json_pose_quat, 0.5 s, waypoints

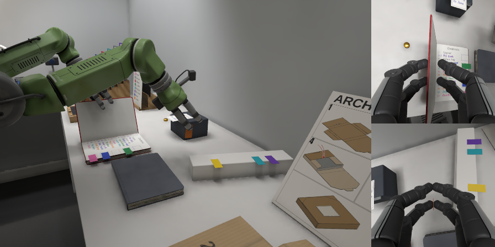R 653 -277 135, 60 -20 -78, -45 -89 -12, 0, tips 18 -7 146, 18 6 146, -18 7 146, -18 -7 146. L 544 74 137, 40 -36 -85, -24 -93 28, 15, tips 18 15 147, 18 -15 146, -18 -15 146, -18 15 146. Base. Camera 170 -738 379, 65 67 -35, 72 -69 2
{"right": {"position": [0.653, -0.277, 0.135], "rotation": [0.021, 0.912, -0.239, 0.333], "gripper": 0.000, "thumb": [0.018, -0.007, 0.146], "index": [0.018, 0.006, 0.146], "middle": [-0.018, 0.007, 0.146], "ring": [-0.018, -0.007, 0.146]}, "left": {"position": [0.544, 0.074, 0.137], "rotation": [0.166, 0.956, -0.089, 0.223], "gripper": 0.015, "thumb": [0.018, 0.015, 0.147], "index": [0.018, -0.015, 0.146], "middle": [-0.018, -0.015, 0.146], "ring": [-0.018, 0.015, 0.146]}, "base": [0.000, 0.000, 0.000]}

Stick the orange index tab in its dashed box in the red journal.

{"right": {"position": [0.572, -0.178, 0.120], "rotation": [-0.022, 0.916, -0.217, 0.336], "thumb": [0.018, -0.004, 0.145], "index": [0.018, 0.002, 0.145], "middle": [-0.018, 0.004, 0.145], "ring": [-0.018, -0.003, 0.144]}, "left": {"rotation": [0.165, 0.956, -0.089, 0.224], "gripper": 0.014}}
